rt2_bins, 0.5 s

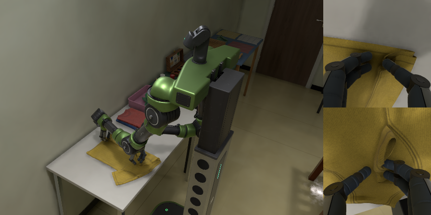R 311 46 29, 0 -1 -100, -34 -94 1, 20, tips 0 -19 146, 12 18 146, -12 18 147. L 604 -20 30, 0 0 -100, 9 -100 0, 18, tips 0 18 145, 12 -17 147, -12 -17 146. Base. Camera -407 1178 1328, 38 -74 -55, -86 -50 8

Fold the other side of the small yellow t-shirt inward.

0 128 145 127 128 128 128 214 128 128 128 128 128 128 128 128 128 128 142 127 128 128 128 219 128 128 128 128 128 128 128 128 128 128 128 128
